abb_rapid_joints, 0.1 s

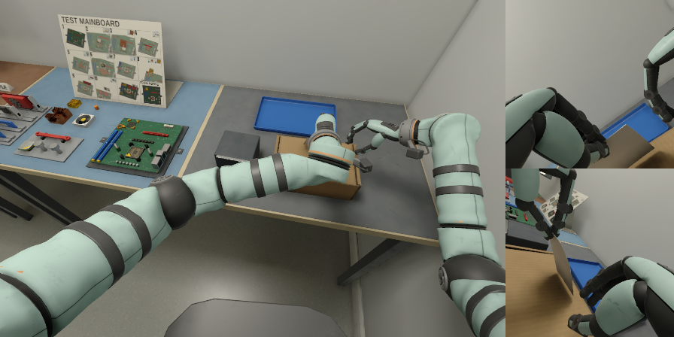R joints 35 26 9 80 96 -94 -2, 570 -237 138, 1 44 -90, 78 56 28, 22, tips 13 22 105, 18 57 105, 3 57 106. L joints 64 1 -59 78 14 -93 110, 561 -142 185, 51 -14 -85, -86 -4 -51, 0, tips 13 -25 103, 17 -32 101, 4 -34 103. Torso joints 270. Base. Camera 122 4 607, 60 5 -80, 7 -100 -1
T_ROB_R: MoveAbsJ [35.0,25.6,9.0,79.5,95.6,-93.5,-1.9], vmax, fine, tool0;
T_ROB_R: g_MoveTo 22.0;
T_ROB_R: Set_thumb [12.8,22.2,104.7];
T_ROB_R: Set_index [17.9,57.0,105.5];
T_ROB_R: Set_middle [3.4,56.6,105.6];
T_ROB_L: MoveAbsJ [64.1,1.0,-58.9,78.3,14.1,-93.1,110.1], vmax, fine, tool0;
T_ROB_L: g_MoveTo 0.0;
T_ROB_L: Set_thumb [13.3,-25.4,103.2];
T_ROB_L: Set_index [16.7,-32.2,101.4];
T_ROB_L: Set_middle [4.1,-34.1,102.8];
Set_torso [270.0];
Set_base [0.0,0.0,0.0];

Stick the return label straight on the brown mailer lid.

T_ROB_R: MoveAbsJ [41.7,24.5,10.0,65.2,103.1,-95.9,-13.0], vmax, fine, tool0;
T_ROB_R: g_MoveTo 22.1;
T_ROB_R: Set_thumb [12.9,21.8,104.8];
T_ROB_R: Set_index [17.9,56.8,104.7];
T_ROB_R: Set_middle [3.4,55.6,104.8];
T_ROB_L: Set_thumb [16.1,-48.9,93.1];
T_ROB_L: Set_index [14.4,-20.1,93.5];
T_ROB_L: Set_middle [4.4,-29.7,100.2];
Set_base [0.0,-0.1,0.0];
